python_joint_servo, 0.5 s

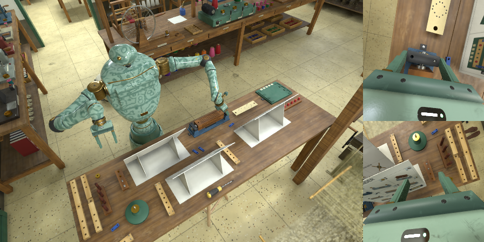R joints 87 65 -53 127 124 -131 -69, 458 -311 347, 45 -8 -89, -15 -99 1, 74. L joints 100 75 -123 97 86 -85 -33, 417 560 78, 1 44 -90, 100 -1 1, 80. Torso joints 322. Base. Camera 1287 -265 1279, -60 30 -74, 51 86 -6
right.servo_j([1.513, 1.136, -0.931, 2.215, 2.161, -2.281, -1.212])
right.gripper.move(0.074)
left.servo_j([1.754, 1.309, -2.141, 1.685, 1.507, -1.485, -0.574])
left.gripper.move(0.080)
torso.move(0.322)
base.move(0.000, 0.000, 0.000)

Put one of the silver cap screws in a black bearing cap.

right.servo_j([1.240, 1.218, -0.876, 2.065, 1.916, -2.047, -1.420])
left.servo_j([1.824, 1.354, -2.102, 1.797, 1.548, -1.608, -0.593])
left.gripper.move(0.092)
